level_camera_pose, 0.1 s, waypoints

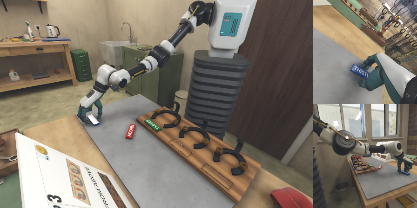R -280 423 575, 0 100 0, -76 0 -64, 39, tips 15 20 124, 24 74 126, 6 74 125, -10 40 66, -22 39 60. Base. Camera 447, 2 50 87, 100 -5 0
R430606394500600500424500436039t500500500i500500500m500500500r500500500l500500500 B500500500

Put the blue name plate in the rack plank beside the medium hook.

R430606394501600501424501436030t500504500i500494500m500495500r500501499
